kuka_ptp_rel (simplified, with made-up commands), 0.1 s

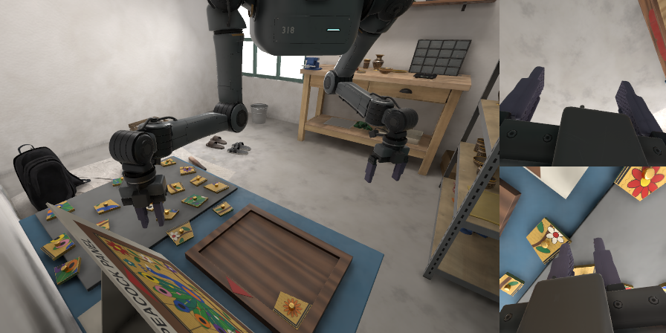R joints 2 -4 43 101 -20 -100 -26, 352 -467 74, 0 1 -100, 5 -100 -1, 29. L joints -40 -4 3 127 15 -87 -20, 199 276 52, 0 0 -100, 0 -100 0, 94. Torso joints 489. Base. Camera 841 -275 496, -86 11 -49, 12 99 0

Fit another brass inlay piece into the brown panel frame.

R: PTP_REL {A1 2.81, A2 2.79, A3 0.79, A4 -4.53, A5 -1.23, A6 0.51, A7 -3.15}
